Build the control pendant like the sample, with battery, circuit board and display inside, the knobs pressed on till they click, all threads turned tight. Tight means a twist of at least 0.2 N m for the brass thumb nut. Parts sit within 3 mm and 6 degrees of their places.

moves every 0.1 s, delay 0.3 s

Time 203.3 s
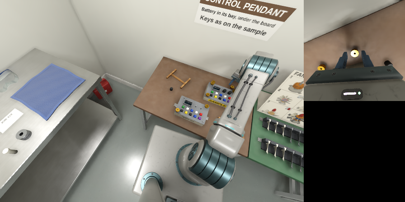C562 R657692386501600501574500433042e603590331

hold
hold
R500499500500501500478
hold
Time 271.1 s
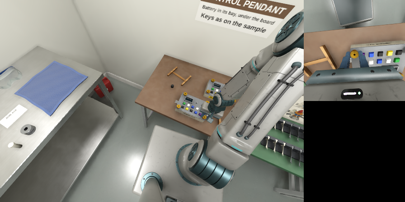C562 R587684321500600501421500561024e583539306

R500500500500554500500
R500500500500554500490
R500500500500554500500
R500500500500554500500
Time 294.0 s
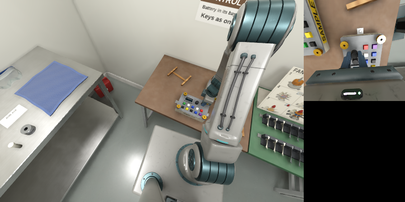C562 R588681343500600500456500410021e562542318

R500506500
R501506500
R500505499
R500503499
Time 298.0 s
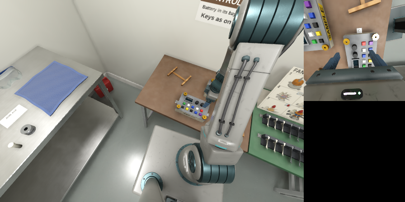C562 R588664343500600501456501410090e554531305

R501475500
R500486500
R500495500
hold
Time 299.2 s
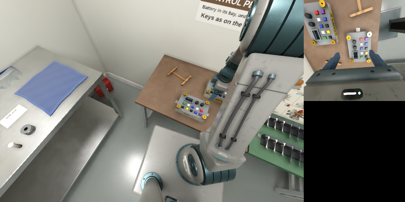C562 R588647343500600501456501410090e551525294

hold
hold
hold
hold
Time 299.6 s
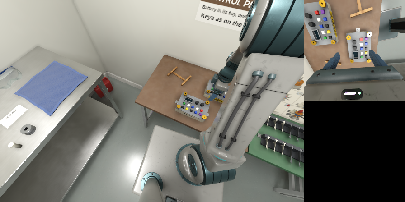C562 R588647343500600501456501410090e551525294

done
